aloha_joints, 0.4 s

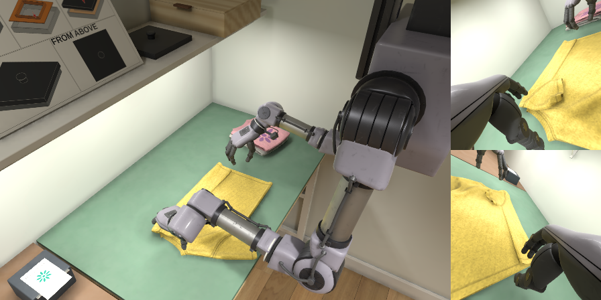R joints 6 -6 94 22 -71 -46, 492 -154 73, 3 3 -100, 72 69 4, 39, tips 15 19 124, 23 74 125, 5 73 125, -13 74 122, -34 74 110. L joints -2 10 100 34 -59 -34, 482 256 81, 13 -7 -99, -85 50 -15, 89, tips 15 3 125, 25 -99 126, 5 -102 125, -16 -101 122, -39 -99 105. Torso joints 644. Base. Camera -2 786 938, 41 -68 -61, -85 -52 1
[-0.031, 0.175, 1.753, 0.587, -1.031, -0.590, 0.93, 0.015, 0.003, 0.125, 0.025, -0.099, 0.126, 0.005, -0.102, 0.125, -0.016, -0.101, 0.122, -0.039, -0.099, 0.105, 0.107, -0.104, 1.635, 0.376, -1.247, -0.805, 0.41, 0.015, 0.019, 0.124, 0.023, 0.074, 0.125, 0.005, 0.073, 0.125, -0.013, 0.074, 0.122, -0.034, 0.074, 0.110, 0.644, 0.000, 0.000, 0.000]

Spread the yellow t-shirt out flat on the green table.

[-0.115, 0.168, 1.862, 0.621, -1.072, -0.637, 0.84, 0.015, 0.003, 0.125, 0.025, -0.097, 0.126, 0.005, -0.098, 0.125, -0.015, -0.098, 0.122, -0.039, -0.100, 0.105, 0.059, -0.103, 1.688, 0.396, -1.246, -0.819, 0.41, 0.015, 0.019, 0.124, 0.023, 0.074, 0.125, 0.005, 0.073, 0.125, -0.014, 0.074, 0.122, -0.034, 0.074, 0.110, 0.644, 0.000, 0.000, 0.000]
